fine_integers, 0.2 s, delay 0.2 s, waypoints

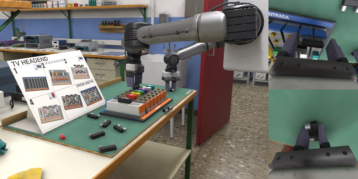R 464 -362 25, 0 0 -100, 74 67 0, 25. L 567 -100 103, 1 0 -100, 0 -100 0, 75. Base. Camera -74 1098 417, 46 -85 -25, -88 -47 -1
46432,-36198,2530,-12781,-28696,-11,2510,56655,-10008,10276,31401,50,84,7465,0,0,0

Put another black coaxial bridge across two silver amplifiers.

46722,-34325,5343,-11611,-29078,-1097,1587,56107,-9450,12299,31041,-1362,779,7465,-6,17,-4
